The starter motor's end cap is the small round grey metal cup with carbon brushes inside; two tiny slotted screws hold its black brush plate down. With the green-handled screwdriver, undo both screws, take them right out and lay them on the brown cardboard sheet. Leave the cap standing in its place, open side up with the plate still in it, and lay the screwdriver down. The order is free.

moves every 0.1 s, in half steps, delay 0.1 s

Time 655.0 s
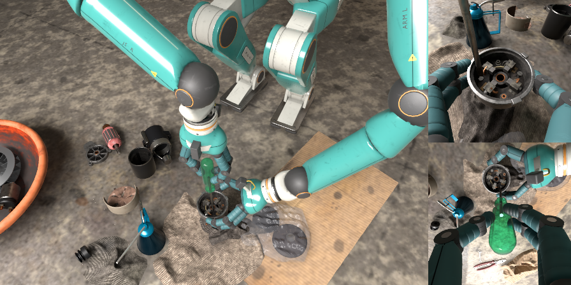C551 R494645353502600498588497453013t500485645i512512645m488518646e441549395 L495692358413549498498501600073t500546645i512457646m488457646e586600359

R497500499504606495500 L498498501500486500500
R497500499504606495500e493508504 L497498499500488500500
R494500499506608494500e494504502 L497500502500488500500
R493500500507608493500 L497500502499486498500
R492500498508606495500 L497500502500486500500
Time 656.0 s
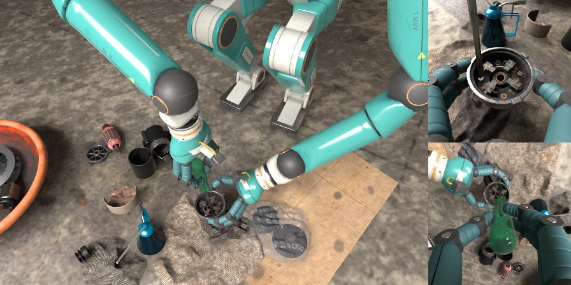C551 R490645352513599501415512449013t500485645i512512645m488518646e434554399 L494692358417551475472501596073t500546645i512457646m488457646e594610379

R487502501514604491500e480508513 L497500502500486500500
R486502500515606490500e480508513 L498498501500486500500
R486502500518606491500e479508516 L496498500500486500500
R485502502518598491500e479508516 L497500499500488500500
R491502501510560494500 L500500500499492498500e495508529
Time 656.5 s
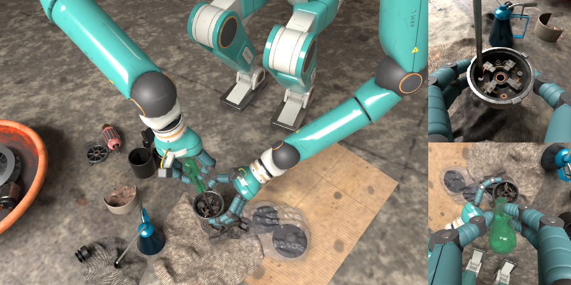C551 R487646353521598500408520535013t500485645i512512645m488518646e429556403 L493692358421551466461501592073t500546645i512457646m488457646e594614394

R497500499503522498500 Le500502512
Le499500503
Le500500500
Le500500500
Le500500500
hold
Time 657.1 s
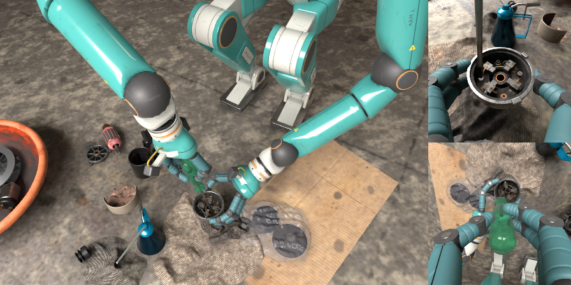C551 R486646352522598500412520544013t500485645i512512645m488518646e428556403 L493692358422551465460502592073t500546645i512457646m488457646e594614395

R502500499500496500500
R501502497500492500500
R501504497
R500506500
hold
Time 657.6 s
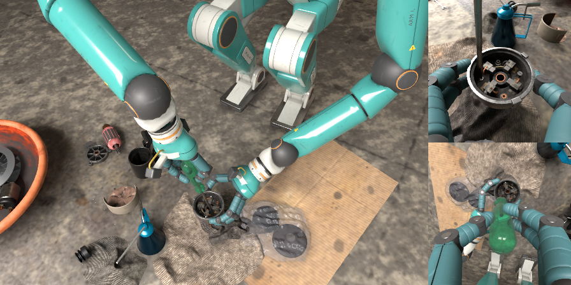C551 R486646352522598501411520541013t500485645i512512645m488518646e429557403 L493692358422551465460502592073t500546645i512457646m488457646e594614395

hold
hold
R496502500
R493502500
R493502500
R496502500
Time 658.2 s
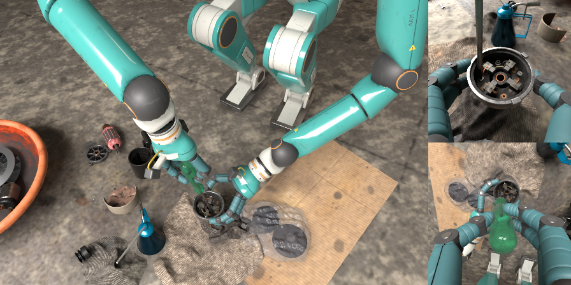C551 R485647352522598501411520541013t500485645i512512645m488518646e428557403 L493692358422551465460501592073t500546645i512457646m488457646e594614395

hold
hold
hold
R497500502
R494500502
R496502500
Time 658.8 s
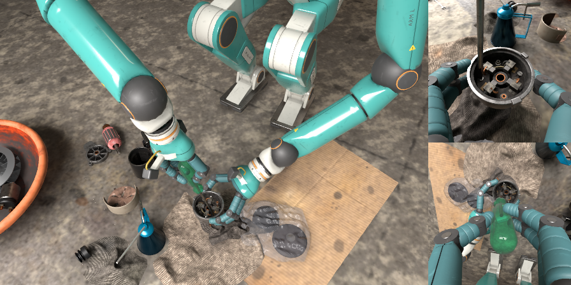C551 R484647352522597501411520541013t500485645i512512645m488518646e428557404 L493692358422551465460502592073t500546645i512457646m488457646e594614395

R497500499
R497500499
hold
hold
R503498501499494503500
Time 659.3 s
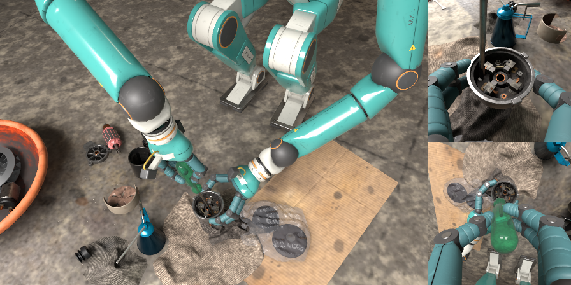C551 R484647352522597501411520540013t500485645i512513646m488518646e428557404 L493692358422551465460502592073t500546645i512457646m488457646e594614395

R507498500500492507500
R525496498502502515500
R543496497502514522500
R554498496503508527500
R556500495502494525500
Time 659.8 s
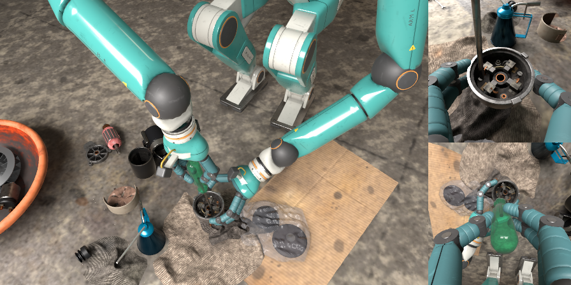C551 R493646352505600502409504542013t500485645i512513646m488518646e438555397 L493692358422551465460501592073t500546645i512457646m488457646e594614395

R537502498501478516500e555490475
R513502501500466504500
R500502500500462500500
R501504502500462500500
R501504502500460500500
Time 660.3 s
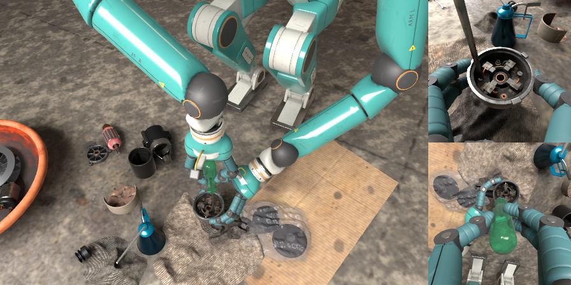C551 R496646351500600502401499516013t500485645i512513646m488518646e446554394 L493692358422551465460501592073t500546645i512457646m488457646e594614395

R501504502502462499500
R501504502501476497500
hold
R498504501
hold
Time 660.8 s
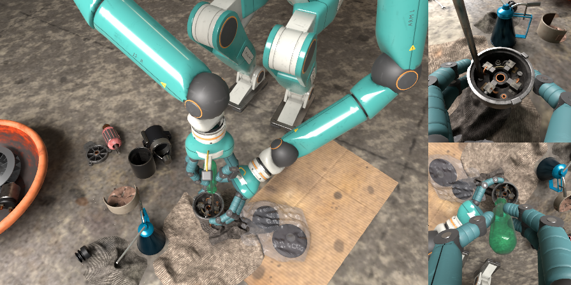C551 R496646351500600502400500498013t500485645i512513646m488518646e446554394 L493692358422551465460501592073t500546645i512457646m488457646e594614395

R498504501500492500500
R499504503500456500500e502496499 L500498500500506500500
R502504503502416499500 L503498501500512500500
R502504503502398499500e503496498 L504498500498516501500
R500504504502394499500 L504500500498516501500
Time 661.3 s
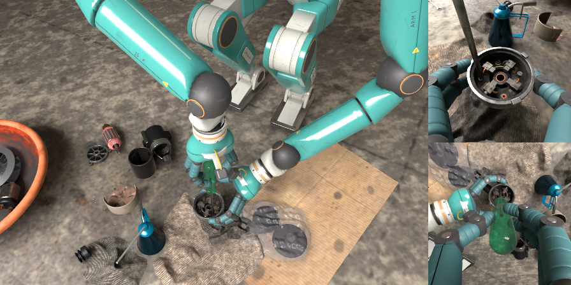C551 R497646352498600502419499441013t500485645i512513646m488518646e447553393 L493692358418551472468501595073t500546645i512457646m488457646e594612386

R500504504502392499500e502494499 L503498498499514498500
R500504504502392499500 L504498500499514498500
R500502504502392499500e499494498 L504498500500516500500
R499504506502394499500 L505500497500516500500
R498504504502392499500e497494499 L503500498500514500500
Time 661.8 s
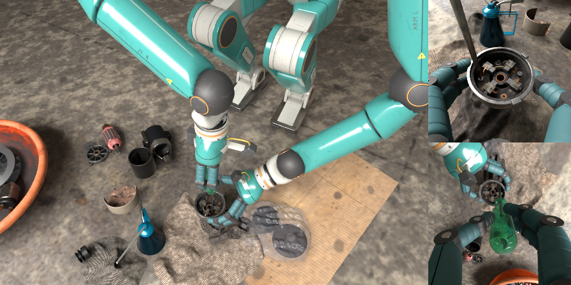C551 R497646353497600500506500400013t500485645i512513646m488518646e447551393 L494692358415551483481501598073t500546645i512457646m488457646e593606372

R498504504502392499500 L504498500500514500500
R499502503503392501500 L504498500500514500500
R497502502503394501500e496494500 L503498498499516498500
R497502502502394499500 L503498498497516499500
R496502500502394499500e494494502 L503498498500514500500
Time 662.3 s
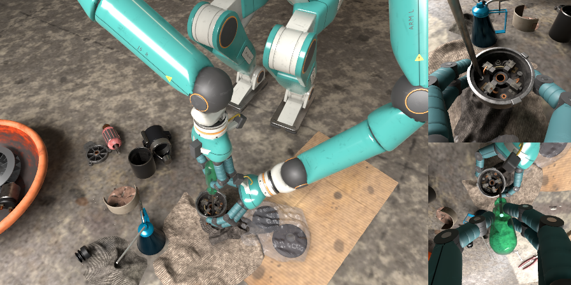C551 R496646353498600498587501451013t500485645i512513646m488518646e446549393 L495692358414551495495501600073t500546645i512457646m488457646e588601362

R496504500503394501500 L505498497500514500500
R497502499500392500500e496496500 L505498497500514500500
R497502502502394499500 L504500500500514500500
R496502500503394501500e497496499 L503498498499516498500
R497502499501394502500 L503498498499516498500
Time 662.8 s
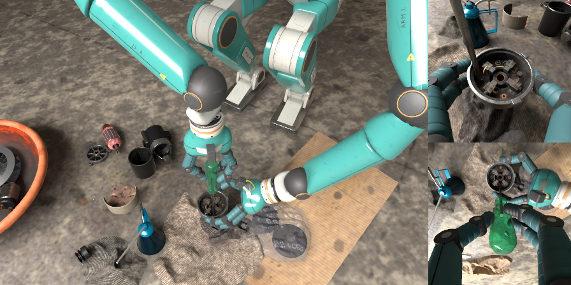C551 R496646353500600498593500538013t500485645i512513645m488518646e445548393 L496692358414551506507501600073t500546645i512457646m488457646e583597355

R498502497500394500500 L503498498498514501500
R499502498502394499500e502500499 L503498498498514501500
R499502498500394500500 L503498498500514500500
R501502497500394500500 L502498499500514500500
R501502497501394502500e508502497 L502498499500516500500
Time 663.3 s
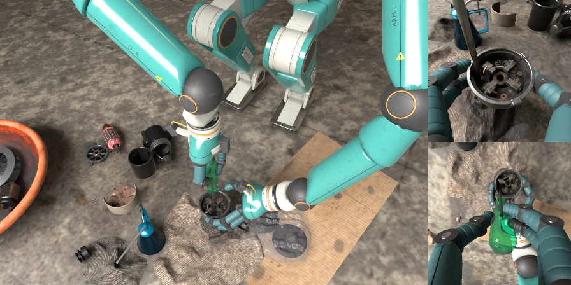C551 R495646352502600499518500598013t500485645i512513645m488518646e444548393 L497692358416551517521501598073t500546645i512457646m488457646e577594351

R501502497501394502500 L502498496499516498500
R501502497500402500500e504500500 L503498498499514498500
R502502499500438500500
R502500499500478500500
R500496500
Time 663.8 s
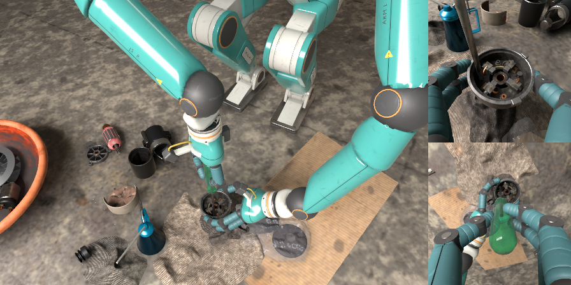C551 R496646352501600501453500588013t500485645i512513646m488518646e446548393 L497692358418551525530501595073t500546645i512457646m488457646e573593349

R500490500
R500488500
R500490500499508498500
R500496500499546498500 L500500500500496500500
R498498501500584500500e497494499 L500500500500490500500
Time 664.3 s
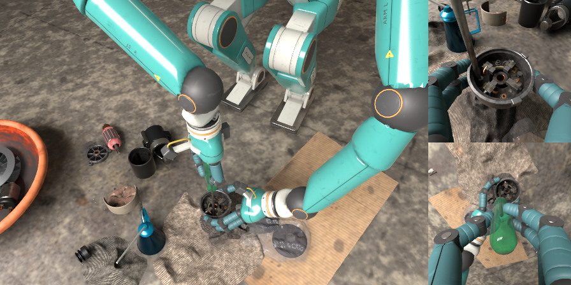C551 R496644352502600500466500594013t500485645i512513646m488518646e444547393 L497692358417551524529501596073t500546645i512457646m488457646e573593349

R498500504500602500500 L498500501500486500500
R498498501499608498500 L498500501500486500500
R498500501499608498500e495498503 L497500502500486500500
R498500504499608498500 L498500501500486500500
R498500504501608497500e496496500 L497498502501486502500
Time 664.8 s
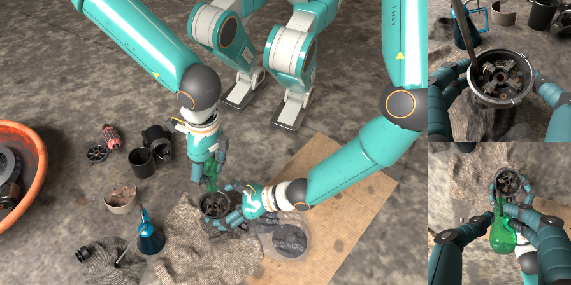C551 R495644352502600498560500580013t500485645i512513646m488518646e443546393 L496692358415551513516501599073t500546645i512457646m488457646e579595352

R498500504501606497500 L498500501500486500500
R498498501502606499500 L497500499498486501500
R498500504502608496500e497502502 L498498501498486501500
R497500502502608496500 L497498502500488500500
R498498501502608496500 L497498502500488500500
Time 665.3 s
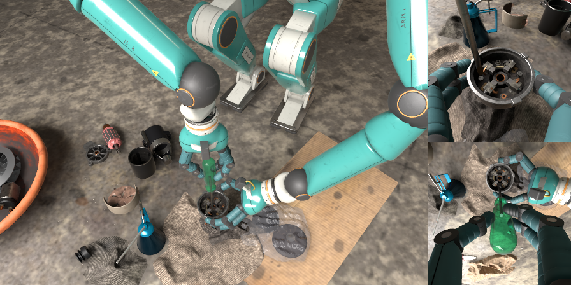C551 R494644353502600497600497491013t500485645i512513646m488518646e442546394 L496692358414551502503502600073t500546645i512457646m488457646e584598357

R496500500504606495500e496504500 L498500501501486502500
R496500500504606495500 L498500501501486502500
R496500500504608495500 L497498502500486500500
R496500500506608494500e493506504 L497498502500486500500
R496500500507606496500 L497500502500486500500
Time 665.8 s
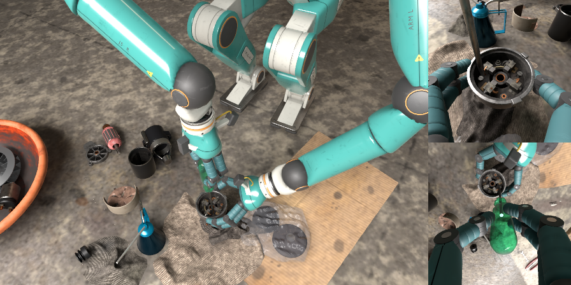C551 R493644353505600499536497407013t500485645i512513646m488518646e440548395 L495692358414551490489501599073t500546645i512457646m488457646e590602364

R494500499507606496500 L497500499500486500500
R492502498508606495500e486506509 L498500501500486500500
R489500498509608492500 L498500501500486500500
R490500499510608494500e485504507 L497498502500488500500
R492500498510606494500e487502506 L497498499500488500500
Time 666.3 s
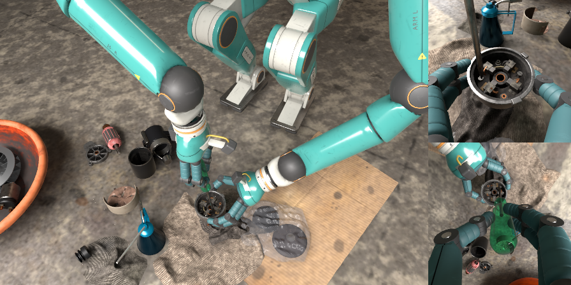C551 R491645353510599501441507420013t500485645i512513646m488518646e437550397 L494692358417551480477501597073t500546645i512457646m488457646e593607374

R489500498512606493500 L497500502498486501500
R488502500514606491500 L497500502498486501500
R487502501515606490500e480508513 L497498502500486500500
R486502500516604492500e481502512 L497498499500486500500
R486502500518604491500e481504512 L497500502500486500500
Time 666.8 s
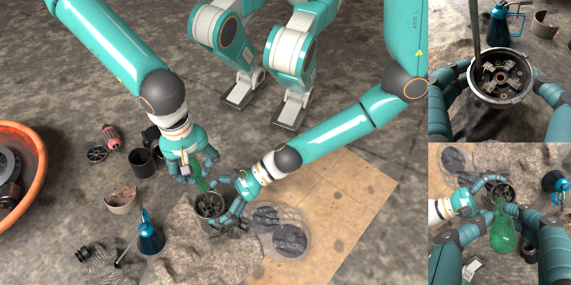C551 R488645353518598501402518497013t500485645i512513646m488518646e432552400 L493692358419551470466502594073t500546645i512457646m488457646e595612387

R486502500518598491500e480504513 L498500501500486500500
R491500501511562495500
R498500501503522498500
R500500500
hold
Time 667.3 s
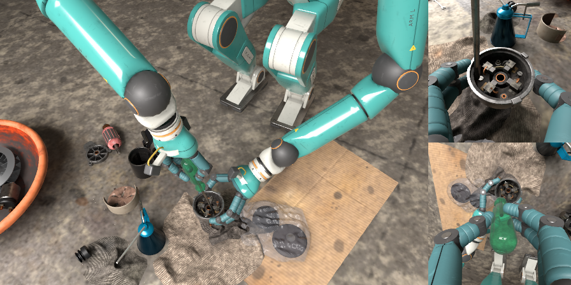C551 R486645353522597500412520544013t500485645i512513646m488518646e429553402 L493692358421551465460502592073t500546645i512457646m488457646e594614395

hold
R499502498501498502500
R499504498502498503500
hold
hold
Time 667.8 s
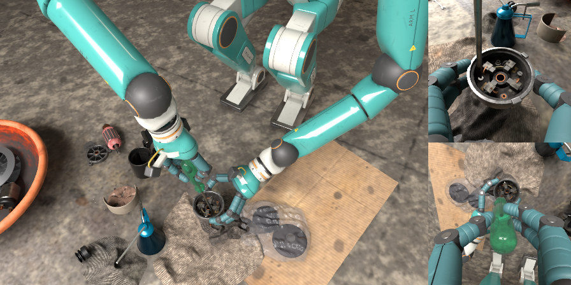C551 R486646352521598501412519543013t500485645i512513646m488518646e430553401 L493692358421551465460502592073t500546645i512457646m488457646e594614395

hold
R498500501
R498502501
R498504501m500472487
R500506500
hold
L499498498
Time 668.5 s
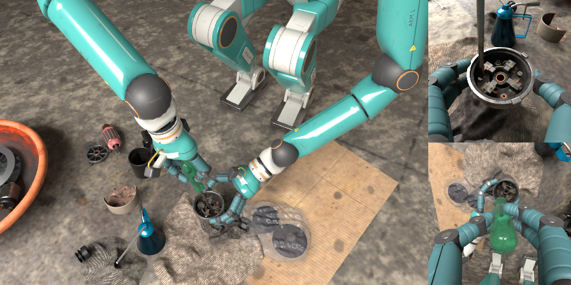C551 R486647352521598501412519543013t500485645i512513646m488518646e430553401 L493692358421551465460501592073t500546645i512457646m488457646e594614395

hold
hold
R503502501499494503500
R509500499498492508500
R522500498501502516500
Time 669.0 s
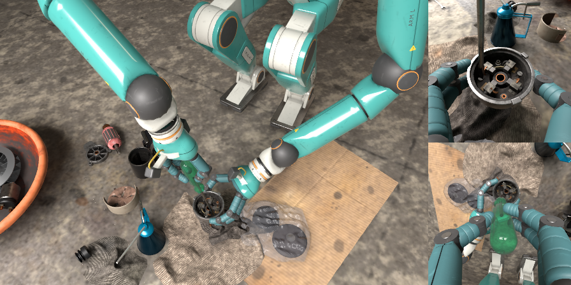C551 R486647352520598501410517541013t500485645i512513646m488518646e431553400 L493692358421551465460501592073t500546645i512457646m488457646e594614395

R537500498504514521500
R544500496503508524500
R543502497503494524500
R528504499501478516500
R510506501500468507500e523496492
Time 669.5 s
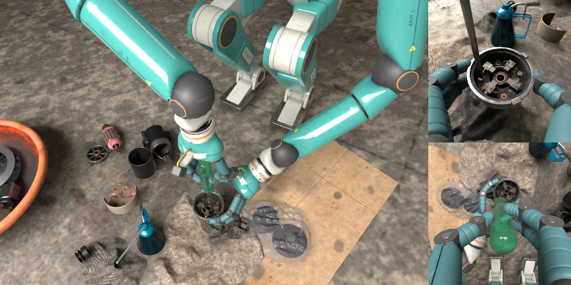C551 R496646351500600502408499538013t500485645i512513645m488518646e446551393 L493692358421551465460501592073t500546645i512457646m488457646e594614394

R501506502501462502500e508496497
R501504502500460500500
R499506503500460500500
R499504503500464500500
R499506503500478500500
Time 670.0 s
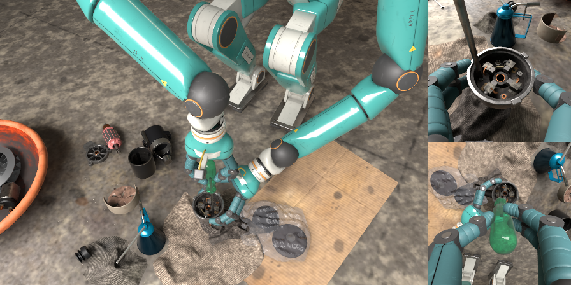C551 R496646352499600502400499505013t500485645i512513645m488518646e447550393 L493692358421551465460501592073t500546645i512457646m488457646e594614394

hold
hold
R501504502503454501500 L502498499498506501500
R501504502503410501500e506498498 L503498501498512501500
R502506503500394500500 L504498500499514498500
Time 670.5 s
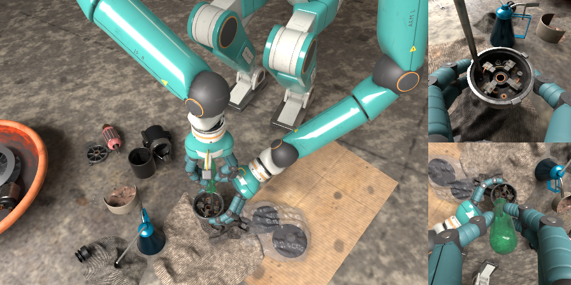C551 R496646352498600502405499469013t500485645i512513645m488518646e447550393 L493692358420550468464501593073t500546645i512457646m488457646e594613388

R500506504500392500500e502494499 L506498501499516498500
R500506504500394500500 L504498500500516500500
R500504504500394500500 L505498497500514500500
R499504506502392499500e497496499 L504498500499514498500
R498506504503392501500 L506500498497514499500
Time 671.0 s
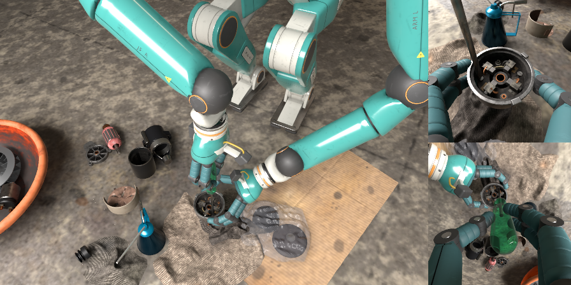C551 R496646352498600499474499403013t500485645i512513645m488518646e447548392 L494692358416551480477501597073t500546645i512457646m488457646e593608375

R498506504501392502500 L504498500498516501500
R498504504500392500500e496496500 L505498497500516500500
R498504504500392500500 L503498498499514498500
R497504502500392500500 L503498498499514498500
R497504502502392499500e496498500 L505498497500514500500
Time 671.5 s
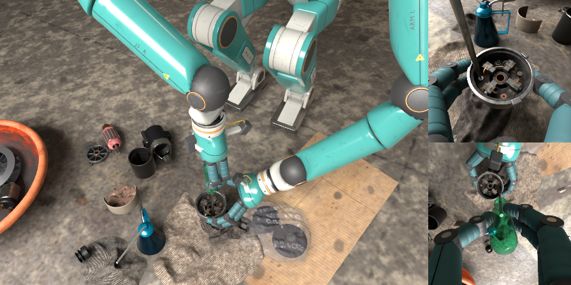C551 R496646353499600497560498420013t500485645i512513645m488518646e445547393 L495692358415551490489501599073t500546645i512457646m488457646e589602364

R497504499500392500500 L505498497500514500500
R497504499500392500500 L504498500497516499500
R497504502501392502500e498500501 L503498498497516499500
R497504499501392502500 L502496499500514500500
R499504498500392500500e502502499 L503496498500514500500
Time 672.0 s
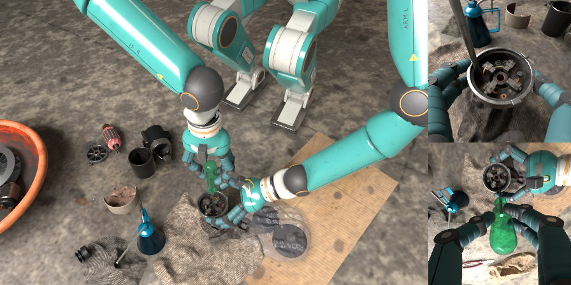C551 R495646353501600498600499507013t500485645i512513645m488518646e444547393 L496692358414551502503501600073t500546645i512457646m488457646e584598356

R497504499502392499500 L503498498500514500500
R497504499501392502500 L502498496498514501500
R497504499501392502500e504504500 L503498498497516499500
R499504498500392500500 L503498498499516498500
R501504497500392500500e506502498 L503498498500514500500
